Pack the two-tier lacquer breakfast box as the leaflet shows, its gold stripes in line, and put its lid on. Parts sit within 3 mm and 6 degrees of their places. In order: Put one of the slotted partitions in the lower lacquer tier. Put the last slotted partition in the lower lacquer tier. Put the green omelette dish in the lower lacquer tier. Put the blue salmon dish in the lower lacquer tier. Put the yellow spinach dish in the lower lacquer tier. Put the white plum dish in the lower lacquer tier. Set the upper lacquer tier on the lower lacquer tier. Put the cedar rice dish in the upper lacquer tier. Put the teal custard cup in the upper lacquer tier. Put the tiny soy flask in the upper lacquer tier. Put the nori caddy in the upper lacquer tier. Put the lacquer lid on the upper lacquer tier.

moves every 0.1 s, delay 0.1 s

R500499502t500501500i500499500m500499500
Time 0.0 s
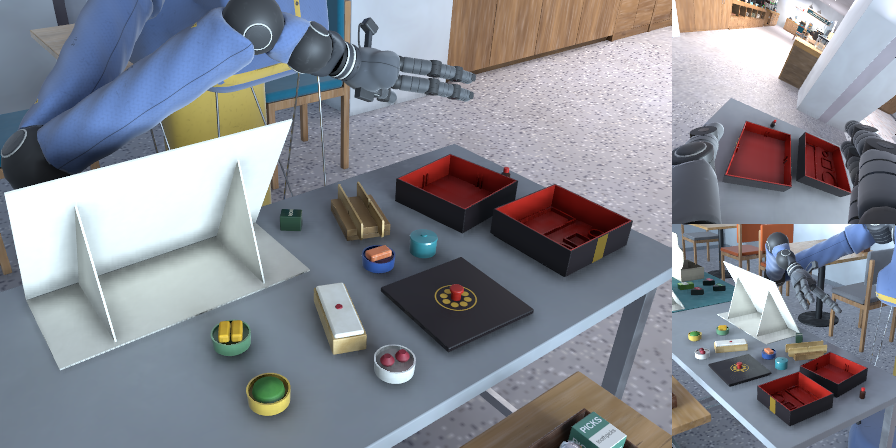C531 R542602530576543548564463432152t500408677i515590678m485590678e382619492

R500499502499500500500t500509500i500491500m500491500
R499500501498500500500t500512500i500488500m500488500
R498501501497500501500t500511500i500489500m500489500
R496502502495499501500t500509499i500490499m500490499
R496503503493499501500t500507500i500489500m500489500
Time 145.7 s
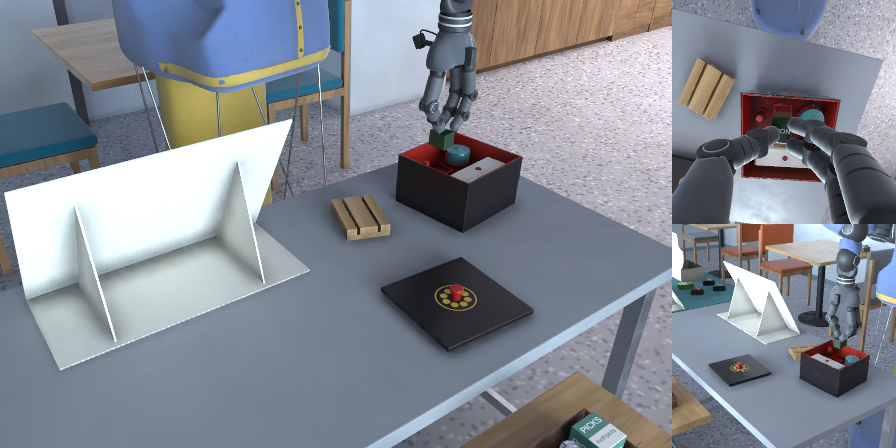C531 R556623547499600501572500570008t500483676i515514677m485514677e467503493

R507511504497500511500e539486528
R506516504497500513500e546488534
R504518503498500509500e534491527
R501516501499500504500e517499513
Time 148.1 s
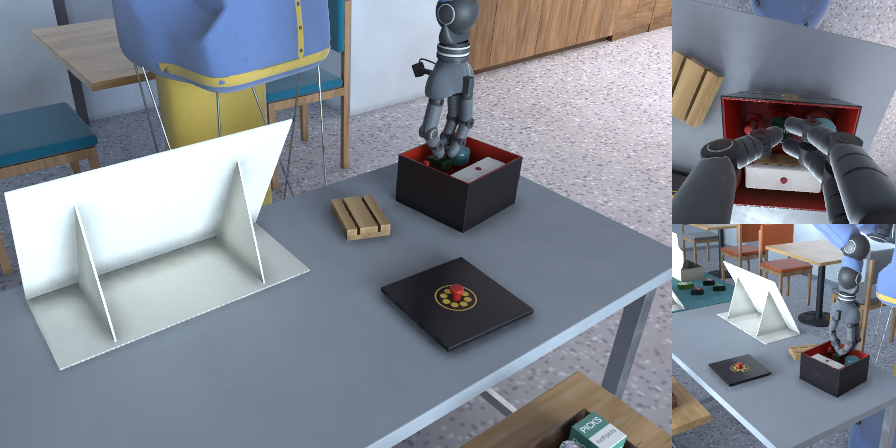C531 R556637547501600498572501569000t500487676i515510677m485509677e475501498

Rt500504501
Ri500498500
R500495501t500502499i500497499m500498499
R500488501t500506497i500494498m500494498
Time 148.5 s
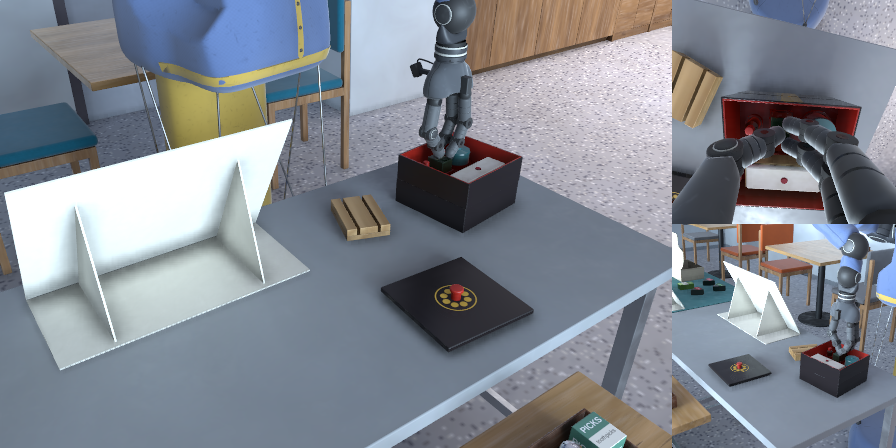C531 R556637548501600499572500569000t500491677i515507678m485507678e473501497

R499479498499500499500t500504497i500496498m500496498
R499472492498500498500t500496500i500505500m500505500
R498474480497500496500t500485501i500515501m500515501e477484496
R495486463494499492500t500482501i500515500m500520501e467491489
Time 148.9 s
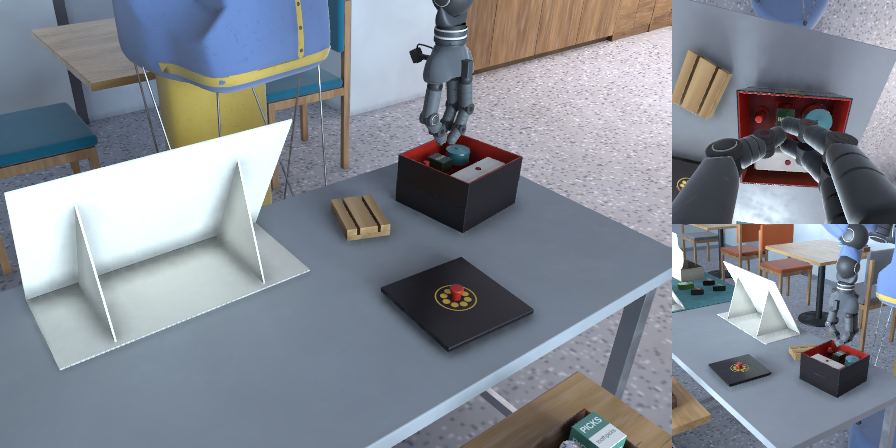C531 R556627544504600497572500569000t500490675i515507677m485507677e469496497

R493496452492499490500i500516501e461500483
R493500448492499489500e459505482
R494500449491499490500
R494501449491499491500
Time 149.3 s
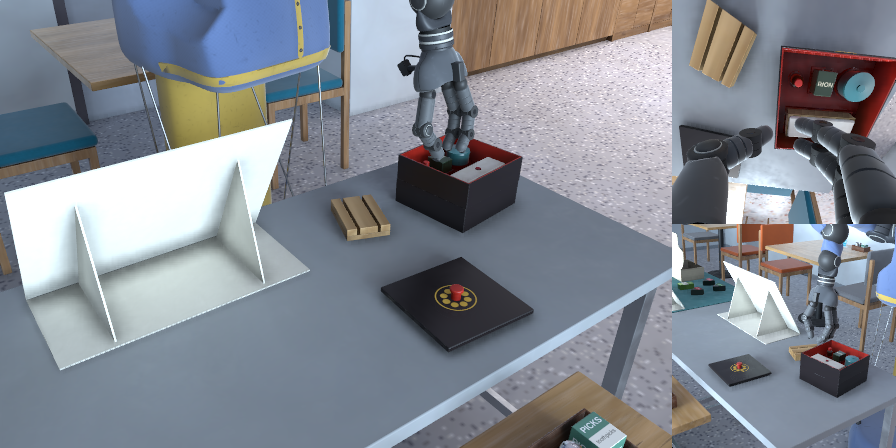C531 R554626525517598488571497571027t500474676i515523678m485524678e453494491

R495503450492499492500e464514484
R494507449493500493500e467516486
R494509449494500495500e466531481
R495510449495499497500e471534482
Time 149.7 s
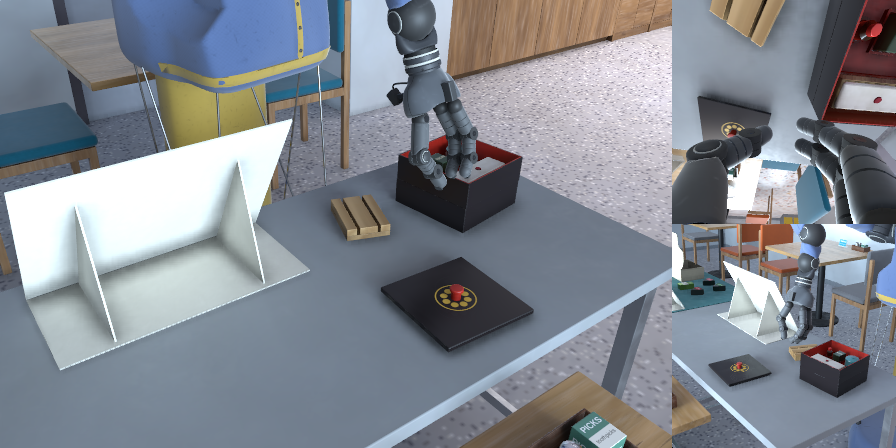C531 R551628499529593476570497572029t500473676i515525678m485526678e437499485

R495513448495500499500
R496515450495500500500
R496515452496500500500e486525491
R495514453497500501500e485531490
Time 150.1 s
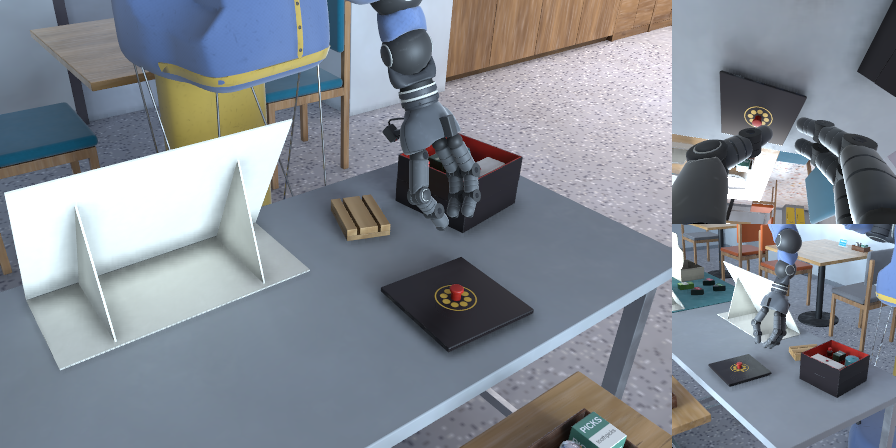C531 R549633478530591472569500572029t500473676i515525678m485526678e428510479

R495513459497500501500
R497509472
R499503485498500500500
R500500496
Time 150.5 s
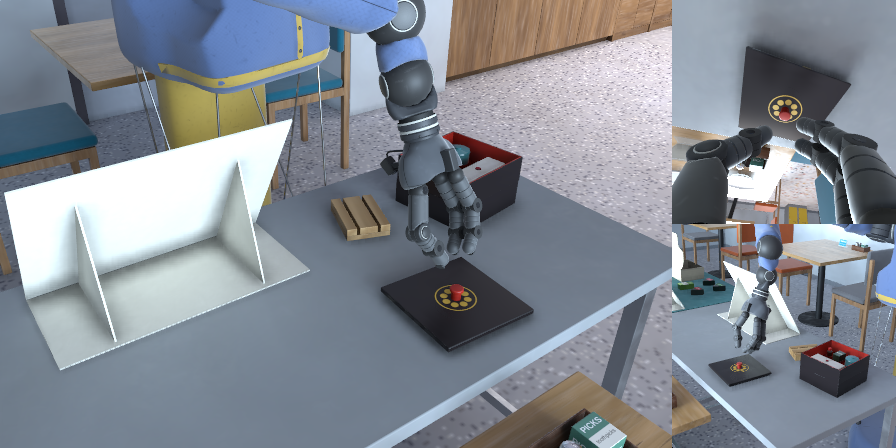C531 R547639459528591469569503572030t500473676i515525678m485526678e423518476

R500499501
hold
hold
R502505499503500502500
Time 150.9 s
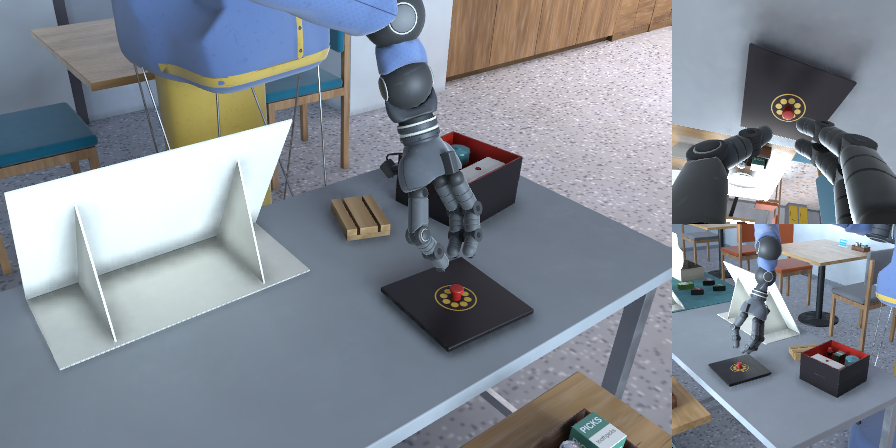C531 R547640458528590468569504572030t500473676i515525678m485526678e423519476

R505513497507500505500
R507521495509500507500
R506524494509500507500
R503521496506500504500e518513500
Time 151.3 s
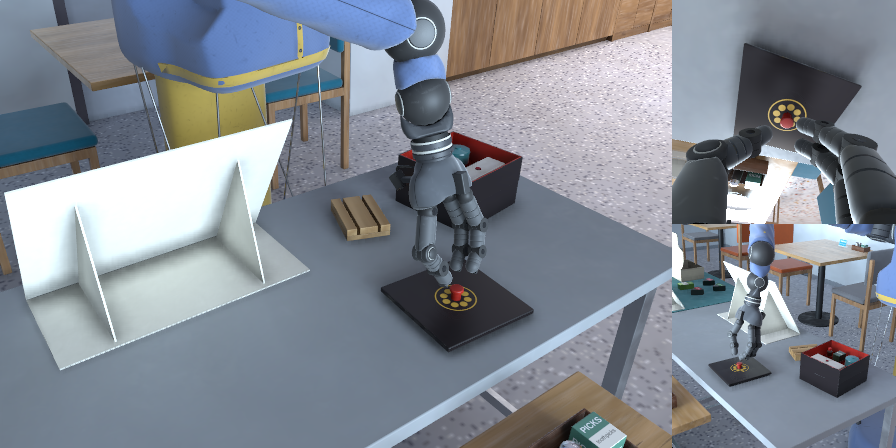C531 R549647457521595478569502573030t500473676i515525678m485526678e429522476

R501514499e510508500
R500508502500500500500e505509499
R500504502e502507499
hold
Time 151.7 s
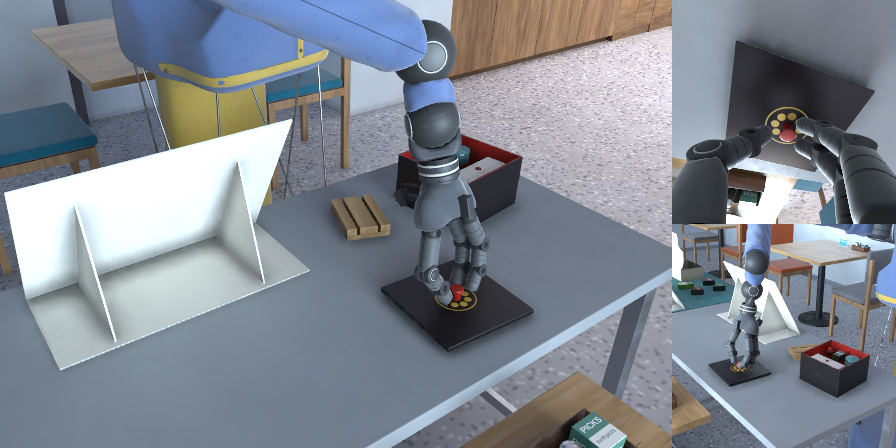C531 R550654456519597482569500573030t500473676i515525678m485526678e434526476

R500500501500500500500
Rt500504500i500496500m500496500
Ri500495500m500495500
Rt500504500
